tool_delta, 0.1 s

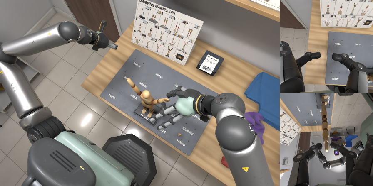R 49 608 179, -57 75 33, -51 -2 -86, 22, tips 0 -21 145, 23 103 129, 0 19 146, -23 99 132. L -228 785 564, 28 87 41, 83 0 -56, 26, tips 0 23 129, 23 -100 132, 0 -21 131, -23 -103 129. Base. Camera 1049, -8 94 32, 100 9 0

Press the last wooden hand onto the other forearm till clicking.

R506500489500500500501t500499500i500500500m500501500r500504496 L500500500500500500501t500500500i500496496m500500500r500500500 B500500500
